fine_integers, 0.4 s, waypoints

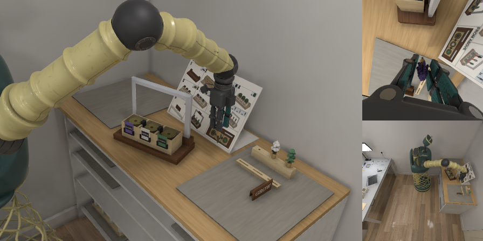R 770 -431 189, 1 -1 -100, 99 10 1, 29. Base. Camera -118 -1201 915, 57 63 -53, 76 -65 4
76992,-43053,18872,20970,23193,72,2929,0,0,0

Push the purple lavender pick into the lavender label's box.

66311,-30774,20590,19915,24253,-54,1871,-7,2,0
